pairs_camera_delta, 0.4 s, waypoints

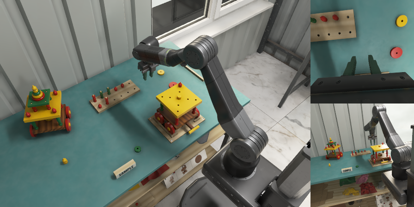R -41 -153 1421, -6 59 80, 79 -46 40, 32. Base. Camera 1131, 0 -65 -76

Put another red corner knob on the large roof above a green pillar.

position x=-146 y=+4 z=+79 rotation rx=+0.2 ry=-0.3 rz=+0.2 | base forward=+0 left=+0 turn_left=+0.0
